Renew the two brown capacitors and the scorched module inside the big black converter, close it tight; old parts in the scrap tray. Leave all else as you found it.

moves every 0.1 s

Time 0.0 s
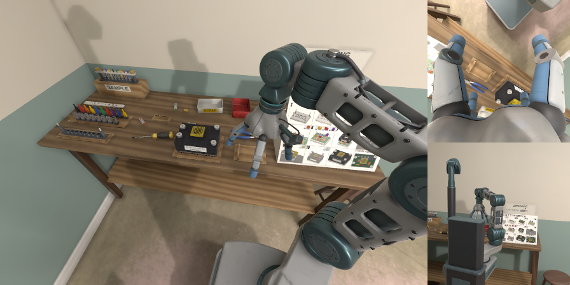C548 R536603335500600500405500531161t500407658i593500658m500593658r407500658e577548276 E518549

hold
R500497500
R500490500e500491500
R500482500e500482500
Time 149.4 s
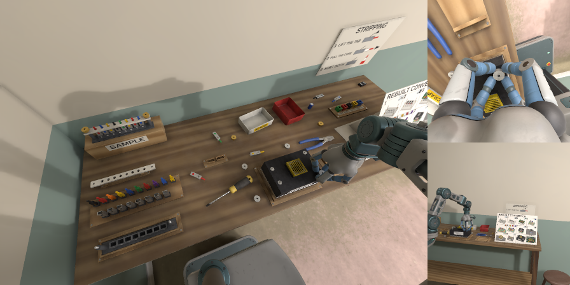C558 R601647309500600500421500438027t500477656i523500657m500522657r477500657e590553244 E570558

R500500500500563500500i506500500m500507500
R500500499500563500500t500497501m500504501
R500500500500562500500
R500500500500562500500i500500501
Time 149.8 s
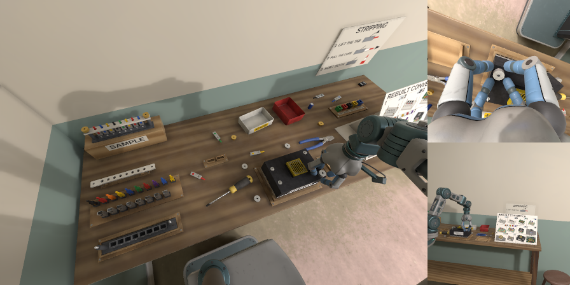C558 R601647309500600500403500523036t500473657i528500657m500527657r473500657e589553244 E570558

R500500500500562501500
R500500500500563501500m500501500
R500500500499563500500
R500500500499562500500
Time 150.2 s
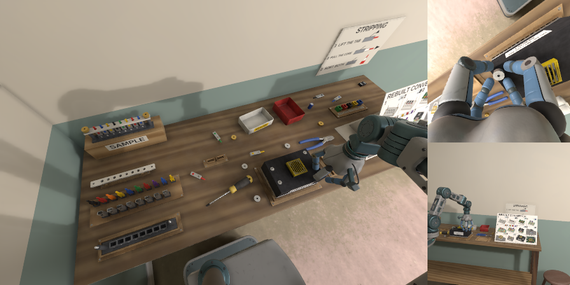C558 R601647309500600500448500586036t500473658i527500658m500527658r472500657e589552244 E570558

R500500500500562500500i501500500
R501500499500563500500e501500498
R500500499500562500500
R500500500500562500500
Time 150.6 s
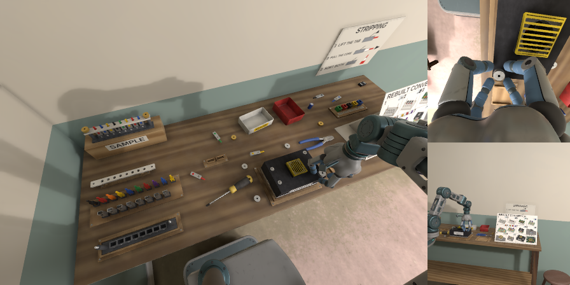C558 R601647309500600500544500590036t500473657i528500658m500528658r472500657e589552245 E570558

R500500501500562500500
R500500500500563500500
R501500499501563500500
R500500500501562500500
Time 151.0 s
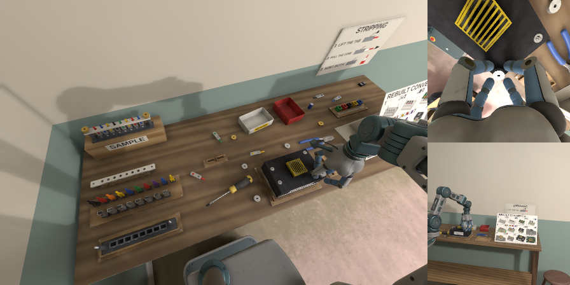C558 R601647309500600500595500531036t500473657i528500658m500528658r472500657e588551245 E570558

R500500500500562500500
R500500500500562500500
R500500500500563500500
R500500500500563500500e500500501
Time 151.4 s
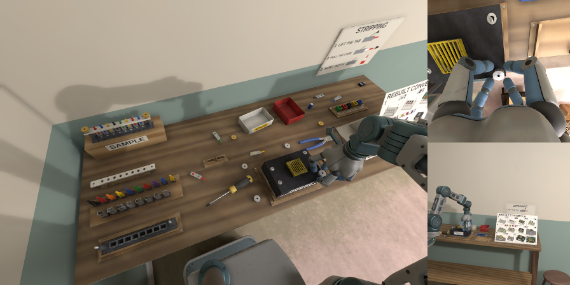C558 R601647309500600500577500436036t500473657i528500658m500528658r472500657e587550246 E570558

R500500500500562500500
R500500499500562500500
R499500500500558500500
R500500501500538500500
